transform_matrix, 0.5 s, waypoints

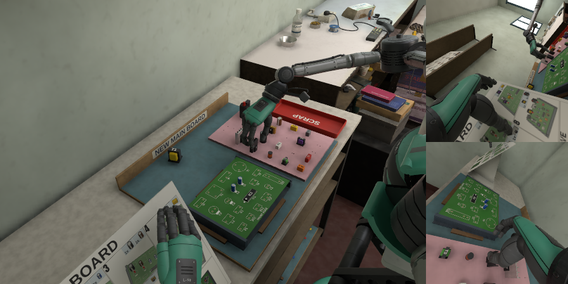R 504 -131 94, 1 7 -100, 27 96 7, 40, tips 15 19 125, 24 74 125, 6 75 125, -10 40 66, -22 39 60. L 396 362 220, 74 -33 -59, -27 65 -71, 96, tips 15 12 123, 21 -106 124, 4 -106 125, -13 -107 122, -28 -104 102. Base. Camera 106 604 765, 48 -61 -63, -80 -60 -3
right matrix: -0.962 0.273 0.011 0.504 0.273 0.959 0.073 -0.131 0.010 0.074 -0.997 0.094; gripper: 0.040; thumb: 0.015 0.019 0.125; index: 0.024 0.074 0.125; middle: 0.006 0.075 0.125; ring: -0.010 0.040 0.066; little: -0.022 0.039 0.060
left matrix: -0.619 -0.266 0.739 0.396 -0.679 0.654 -0.333 0.362 -0.395 -0.708 -0.586 0.220; gripper: 0.096; thumb: 0.015 0.012 0.123; index: 0.021 -0.106 0.124; middle: 0.004 -0.106 0.125; ring: -0.013 -0.107 0.122; little: -0.028 -0.104 0.102
base: 0.000 0.000 0.000

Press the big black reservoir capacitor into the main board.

right matrix: -0.954 -0.300 -0.023 0.520 -0.301 0.951 0.067 -0.199 0.002 0.071 -0.997 0.089; ring: -0.010 0.040 0.065; little: -0.021 0.039 0.060
left matrix: -0.619 -0.266 0.739 0.396 -0.679 0.654 -0.334 0.363 -0.395 -0.708 -0.586 0.220
